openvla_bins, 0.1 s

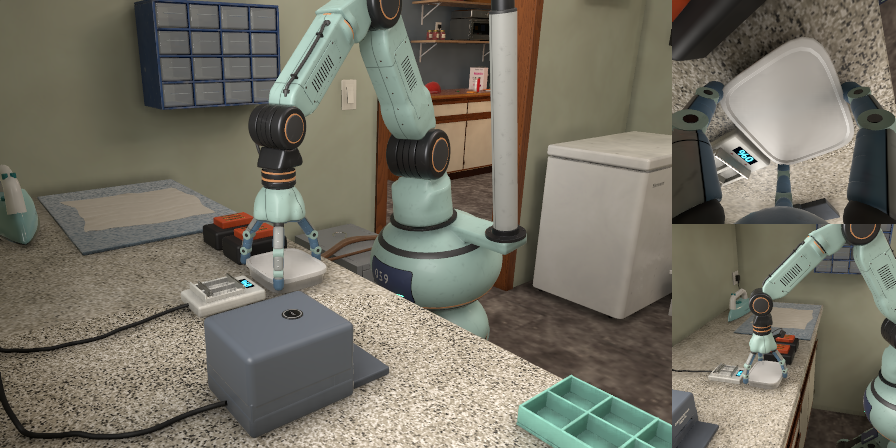R -101 75 993, -1 95 31, 89 15 -42, 137, tips 0 -77 147, 65 37 148, -67 38 147. Camera 399, 0 -95 -30

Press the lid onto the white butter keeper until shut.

128 130 129 128 128 128 218 128 128 128 127 128 128 129 129 128
